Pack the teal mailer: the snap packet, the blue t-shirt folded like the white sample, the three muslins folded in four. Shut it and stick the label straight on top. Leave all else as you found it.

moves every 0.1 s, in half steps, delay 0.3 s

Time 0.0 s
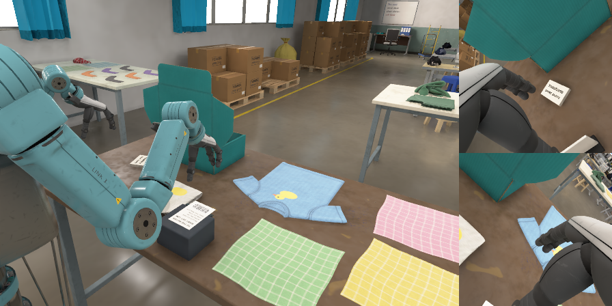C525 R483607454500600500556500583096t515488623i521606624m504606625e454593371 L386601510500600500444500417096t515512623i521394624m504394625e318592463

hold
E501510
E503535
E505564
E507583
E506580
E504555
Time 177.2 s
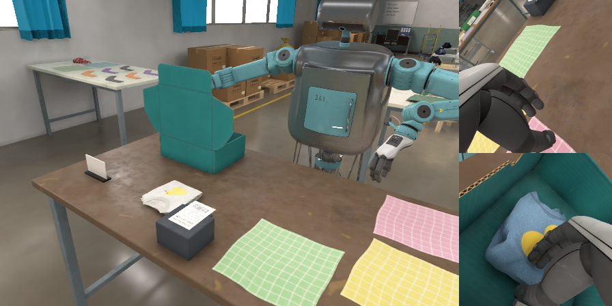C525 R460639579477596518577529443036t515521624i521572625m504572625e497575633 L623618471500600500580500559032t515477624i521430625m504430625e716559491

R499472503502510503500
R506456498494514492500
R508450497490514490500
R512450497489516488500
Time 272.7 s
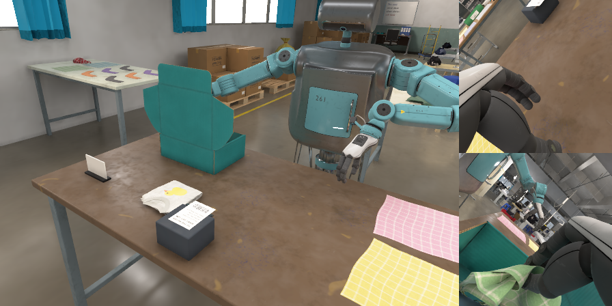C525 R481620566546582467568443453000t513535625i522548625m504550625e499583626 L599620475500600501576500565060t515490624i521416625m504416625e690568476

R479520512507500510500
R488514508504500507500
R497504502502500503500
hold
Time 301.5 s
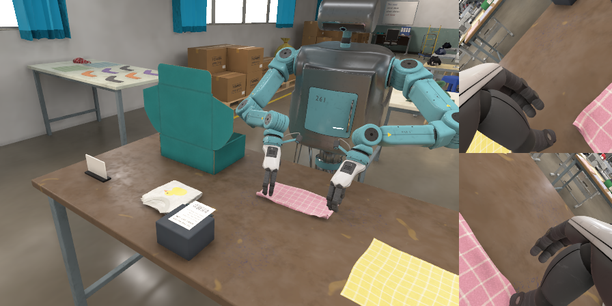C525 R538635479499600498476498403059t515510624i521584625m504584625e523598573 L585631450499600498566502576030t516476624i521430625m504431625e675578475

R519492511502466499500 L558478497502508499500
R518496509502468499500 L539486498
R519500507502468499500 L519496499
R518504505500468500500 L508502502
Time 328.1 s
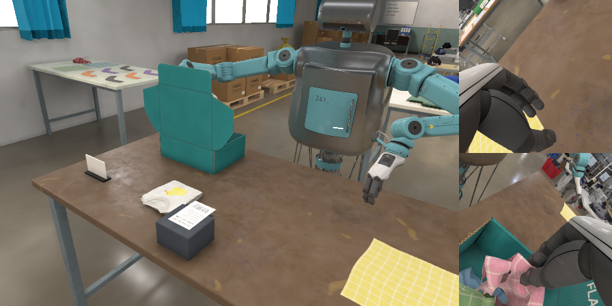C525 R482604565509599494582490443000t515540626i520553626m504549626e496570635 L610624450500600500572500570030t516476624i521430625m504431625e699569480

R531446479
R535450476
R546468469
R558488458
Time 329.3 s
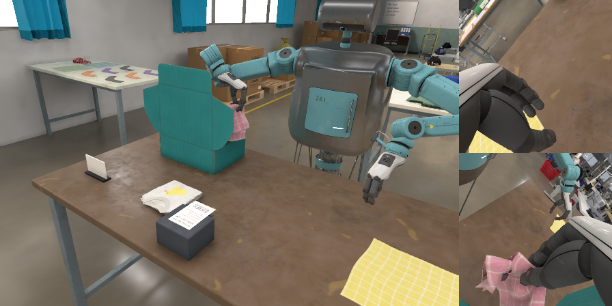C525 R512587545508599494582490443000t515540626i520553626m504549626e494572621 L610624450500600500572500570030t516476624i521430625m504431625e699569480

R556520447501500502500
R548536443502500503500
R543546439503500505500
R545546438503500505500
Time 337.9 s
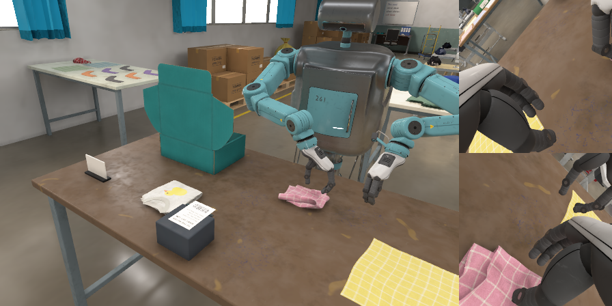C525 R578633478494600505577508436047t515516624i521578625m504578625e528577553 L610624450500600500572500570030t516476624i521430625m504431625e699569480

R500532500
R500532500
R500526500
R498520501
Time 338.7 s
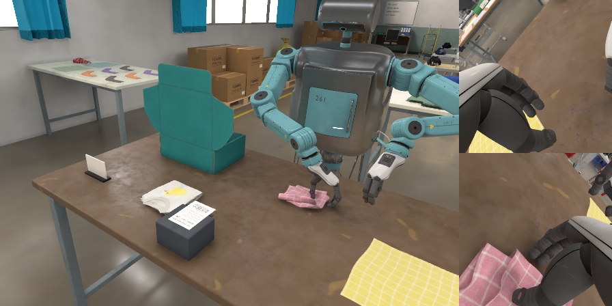C525 R583646478495600503582506443047t515516624i521577625m504578625e536585552 L610624450500600500572500570030t516476624i521430625m504431625e699569480

R497500502
R493500504m500495500
R493500504t500505500i500495500m500495500
R495500503t500504500m500495500
R495500503t500504500i500496500m500495500
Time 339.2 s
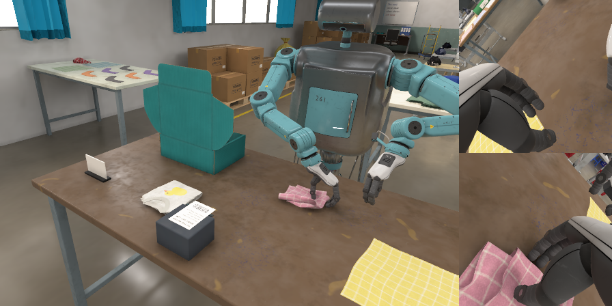C525 R582646478495600503582506443037t515522625i521573625m504574625e535585552 L610624450500600500572500570030t516476624i521430625m504431625e699569480

R495500503t500504500i500496500m500495500
R495500503t500505500i500496500m500495500e493494500
R495500503t500505500i500496500m500495500
R493500504t500505500i500495500m500495500
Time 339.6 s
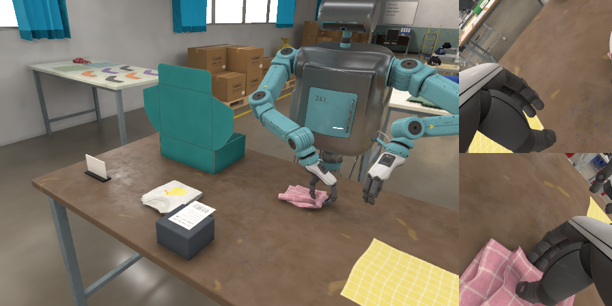C525 R581646479495600503582506443027t515526625i521569625m504568625e534585553 L610624450500600500572500570030t516476624i521430625m504431625e699569480

R493502504t500505500i500495500m500495500
R495500503t500505500i500495500m500495500
R495500503t500505500i500495500m500495500
R493500504t500505500i500495500m500495500
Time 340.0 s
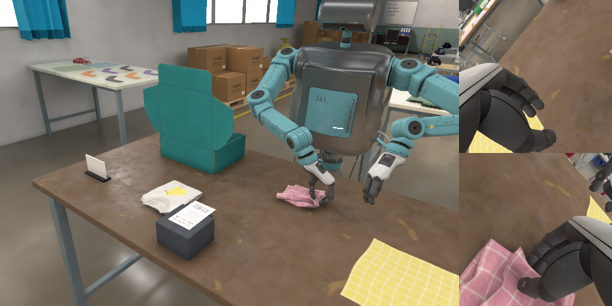C525 R580646480495600503582506443016t515532625i521563625m504562625e532584554 L610624450500600500572500570030t516476624i521430625m504431625e699569480

R493500504t500505500i500495500m500495500
R495500503t500505500i500495500m500494500
R497500502t500506500i500494500m500494500
Rt500507499i500494499m500494499
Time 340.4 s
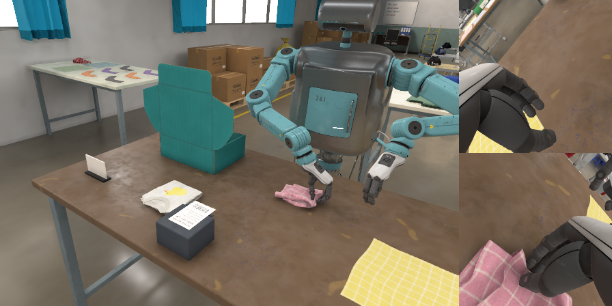C525 R579646481495600503582506443005t515537625i521558626m504556626e531584555 L610624450500600500572500570030t516476624i521430625m504431625e699569480

Rt500508499i500493499m500493499
Rt500504499m500496499
Rt500510497i499493498m501496498
Rt500517495i498489496m501494497
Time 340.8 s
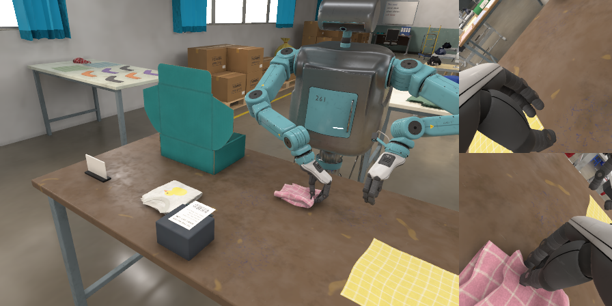C525 R578646481495600503582506443000t516539626i522554626m504552626e530584555 L610624450500600500572500570030t516476624i521430625m504431625e699569480

Rt501521493i498488495m501493496
hold
hold
hold
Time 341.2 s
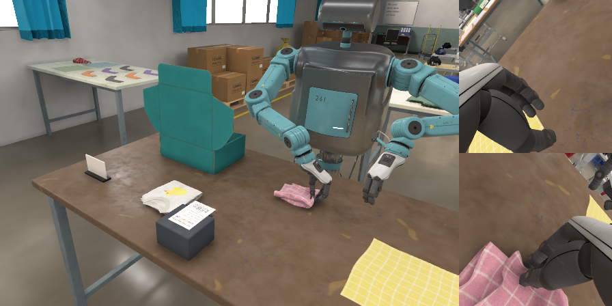C525 R578646481495600503582506443000t515539626i521553626m504551627e530584555 L610624450500600500572500570030t516476624i521430625m504431625e699569480

R499488503t501519493
R496472505t501518494i499488496
R491460508502500503500t501517495i499489496
R486458512503500505500t501516495m500493497
R485456513503500505500
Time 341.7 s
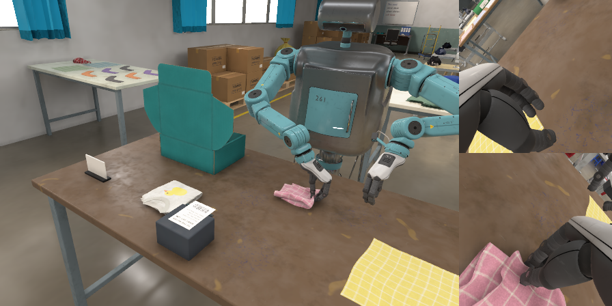C525 R578644481495600503582506443000t515539626i521553626m505551627e530584555 L610624450500600500572500570030t516476624i521430625m504431625e699569480

R483456514505500504500
R486456515506500506500
R485456517504500507500
R479452526503500505500t501516495i500492497e467468512
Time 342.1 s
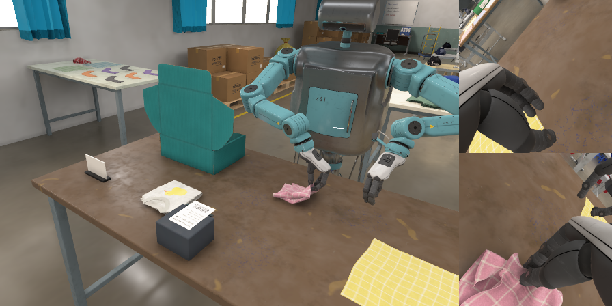C525 R575635484492600505582510443000t515539626i521551626m504549626e525580556 L610624450500600500572500570030t516476624i521430625m504431625e699569480

R471444536502500503500e459466521
R468442541e456468527
R468442541504500502500
R469442543
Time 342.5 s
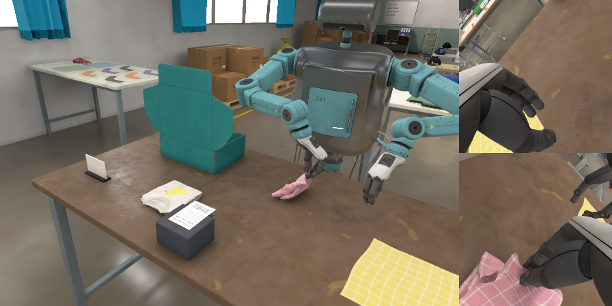C525 R571625489488599508581514443000t516539626i521551626m504549626e520574557 L610625450500600500572500570030t516476624i521430625m504431625e699569480

R471446539
R481466525501500502500
hold
hold
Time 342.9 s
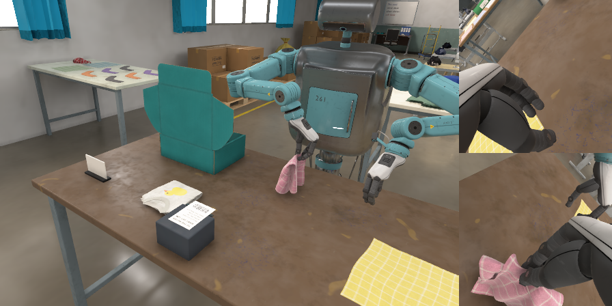C525 R564612498487599509581516443000t516539626i522551626m504549626e511567563 L610624450500600500572500570030t516476624i521430625m504431625e699569480

hold
hold
hold
R500500500
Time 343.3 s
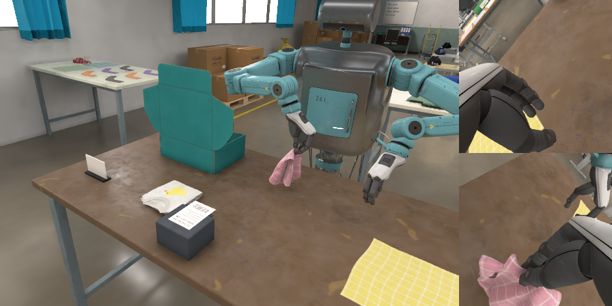C525 R562610500486599509581517443000t516539626i522551626m504549626e508565566 L610625450500600500572500570030t516476624i521430625m504431625e699569480

hold
hold
hold
hold
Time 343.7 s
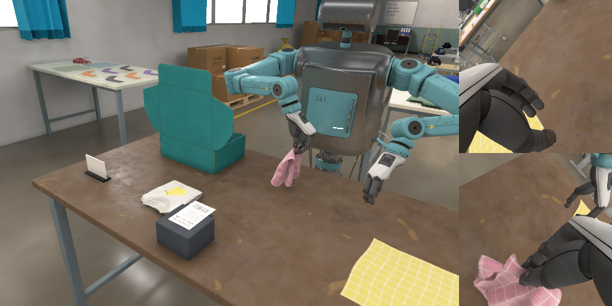C525 R562610500486599510581517443000t516539626i522551626m504549626e509565566 L610624450500600500572500570030t516476624i521430625m504431625e699569480

hold
hold
hold
hold
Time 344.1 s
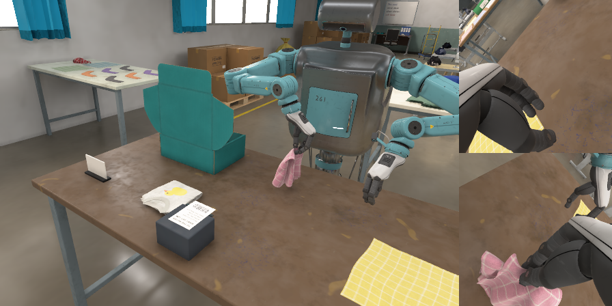C525 R562610500486599510581517443000t516539626i522551626m504549626e508565566 L610624450500600500572500570030t516476624i521430625m504431625e699569480

hold
hold
hold
hold
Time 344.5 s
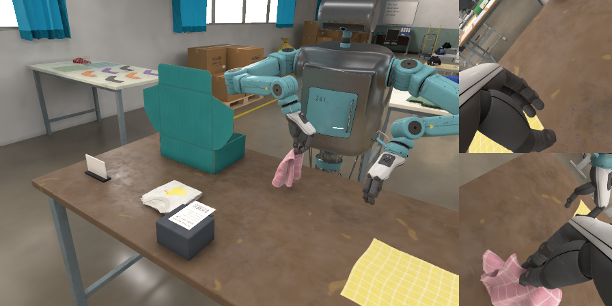C525 R562610500486599510581517443000t516539626i522551626m504549626e508565566 L610624450500600500572500570030t516476624i521430625m504431625e699569480

hold
hold
hold
hold
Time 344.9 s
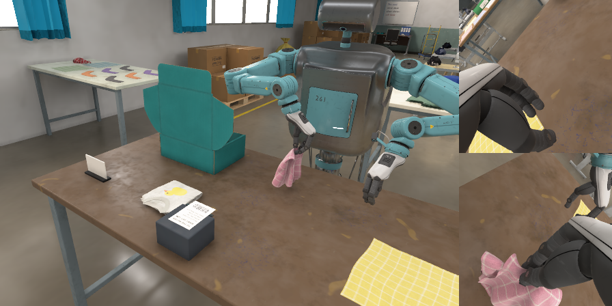C525 R562610500486599510581517443000t516539626i522551626m504549626e508565566 L610624450500600500572500570030t516476624i521430625m504431625e699569480

hold
hold
hold
hold
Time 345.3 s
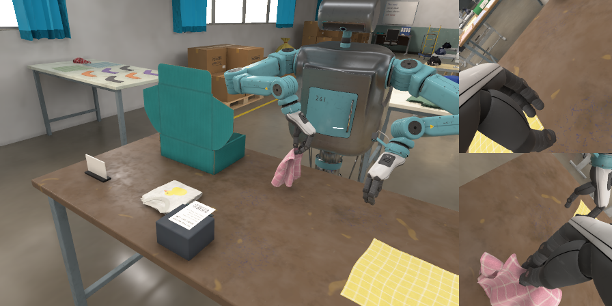C525 R562610500486599510581517443000t516539626i522551626m504549626e508565566 L610624450500600500572500570030t516476624i521430625m504431625e699569480

R478480525499500498500
R456460549497500495500
R445452561496500493500
R448454562498500494500
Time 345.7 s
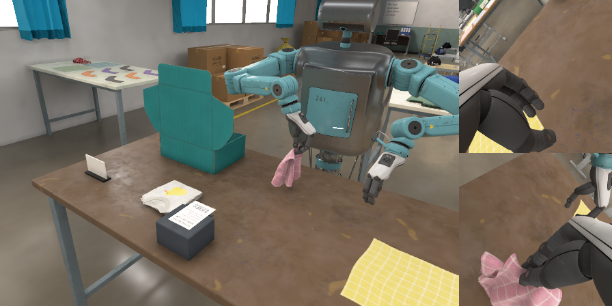C525 R562609501486599510581517444000t516539626i522551626m504549626e508565566 L610624450500600500572500570030t516476624i521430625m504431625e699569480

R448454559498500494500
R447452560497500495500e465478577
R448454562497500495500e469478579
R447456560497500495500e477482573
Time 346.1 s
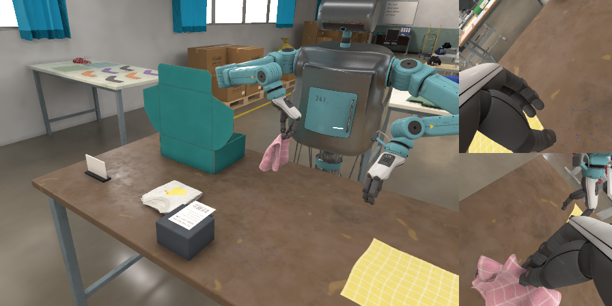C525 R551599513490599507581512443000t516539626i522551626m504549626e499563579 L610624450500600500572500570030t516476624i521430625m504431625e699569480

R444468553498500494500e482486573
R440482548499500496500e489492566
R439490546499500496500e492496563
R441492545
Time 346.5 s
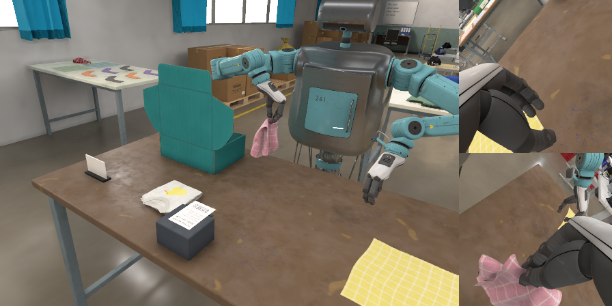C525 R540590526494600503582507443000t516539626i522551626m504549626e493559596 L610624450500600500572500570030t516476624i521430625m504431625e699569480

R440492543499500498500
R438490544498500497500
R439492546
R439492546499500498500
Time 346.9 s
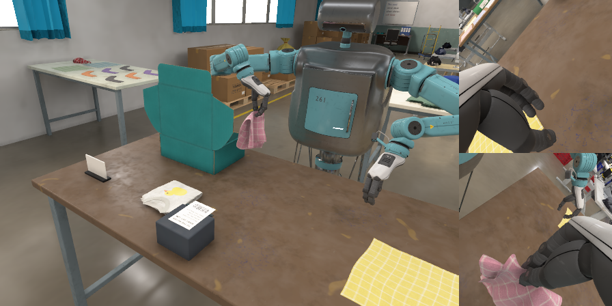C525 R527587535497600502582504443000t516539626i522551626m504549626e491558610 L610625450500600500572500570030t516476624i521430625m504431625e699569480

R441492545499500498500
R438492544498500497500
R438500544
R437508543
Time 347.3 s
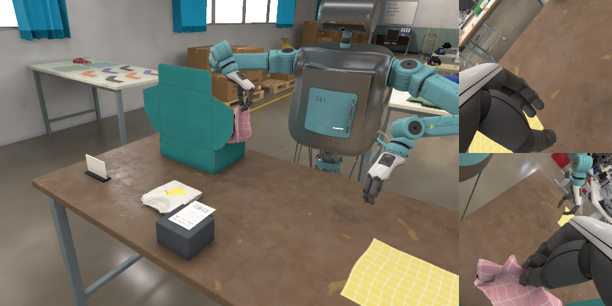C525 R514586545499600501582501443000t516539626i522551626m504549626e491556623 L610624450500600500572500570030t516476624i521430625m504431625e699569480

R439510541
R437512543
R437512543
R437512543
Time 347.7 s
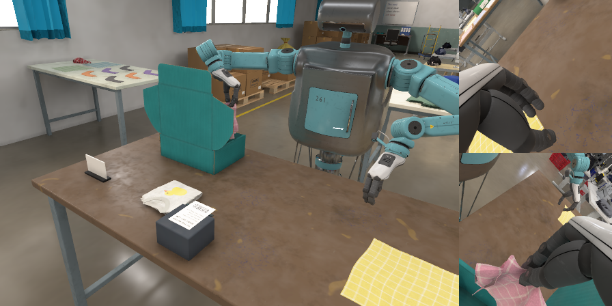C525 R501586554500600499582499443000t516539626i522551626m504549626e493555631 L610624450500600500572500570030t516476624i521430625m504431625e699569480

R437512543
R438512540501500502500
R443520536502500503500e503492508
R447528536504500507500e501492504
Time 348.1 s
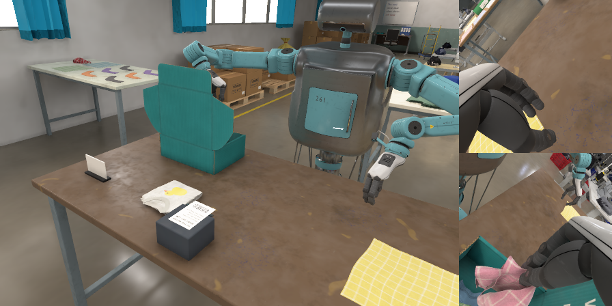C525 R487588564500600499582499443000t516539626i522551626m504549626e494555636 L610624450500600500572500570030t516476624i521430625m504431625e699569480

R449530535506500508500e501500502
R450532534506500508500
R450530534504500507500
R452532533504500507500
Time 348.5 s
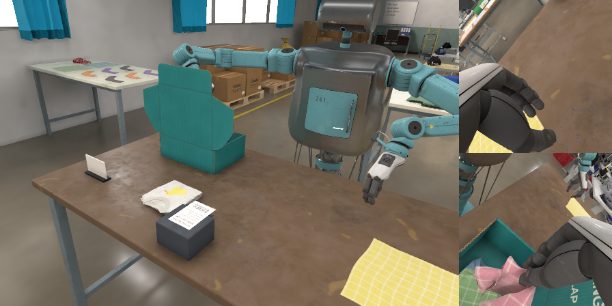C525 R475593572498600501582503443000t516539626i522551626m504549626e495553638 L610625450500600500572500570030t516476624i521430625m504431625e699569480

R460542527507500510500
R475552517508500512500
R498546501506500508500
R520536487503500505500
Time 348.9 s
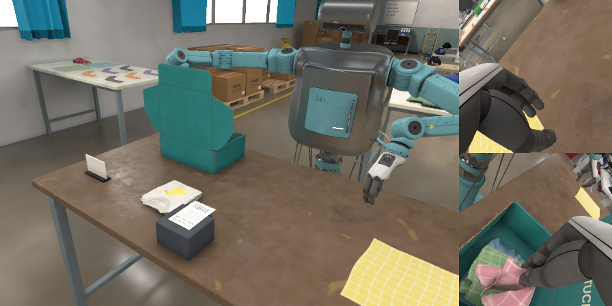C525 R465600579493600505582508443000t516539626i522551626m504549626e495555637 L610624450500600500572500570030t516476624i521430625m504431625e699569480

R528530481503500505500
R530528480
R530528480502500503500
R530528480
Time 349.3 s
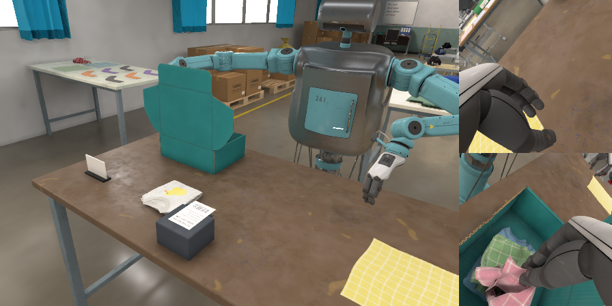C525 R465609578488599509581515444000t516539626i522551626m504549626e495556637 L610624450500600500572500570030t516476624i521430625m504431625e699569480

R528528481501500502500
R528528481502500503500
R530530480
R530530480502500503500
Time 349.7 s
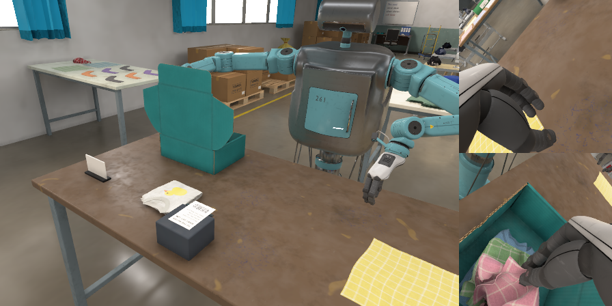C525 R471615574485598510581518444000t516539626i522551626m504549626e495557638 L610624450500600500572500570030t516476624i521430625m504431625e699569480

R528528481
R530528480501500502500
R530530480502500503500
R530530480
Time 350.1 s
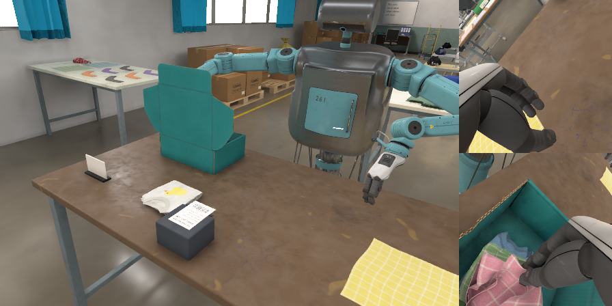C525 R477622570483598512580521444000t516539626i522551626m504549626e495559637 L610624450500600500572500570030t516476624i521430625m504431625e699569480

R528528481502500503500
R528528481
R530528480502500503500
R528528481
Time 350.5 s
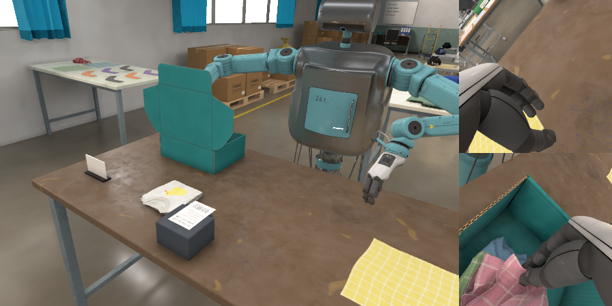C525 R483628566481597513580523445000t516539626i522551626m504549626e495561635 L610624450500600500572500570030t516476624i521430625m504431625e699569480

R517518489
hold
hold
hold
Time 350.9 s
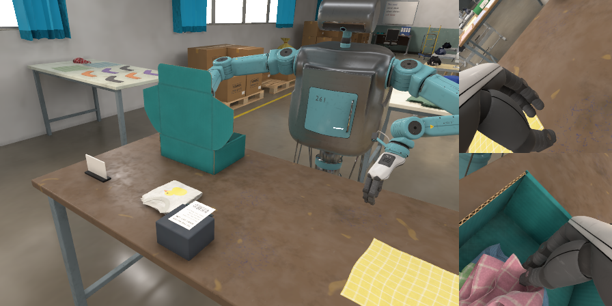C525 R489634562479597515579526445000t516539626i522551626m504549626e494564632 L610624450500600500572500570030t516476624i521430625m504431625e699569480

hold
R502500499498500497500
R503500498494500492500t500510497i499498499m500501499
R503500498493502490500t499497498i499510501m500511499
R502500499490502490500t499489498i499514500m500516500
R503500498490500490500t500488498i500517500m500515500
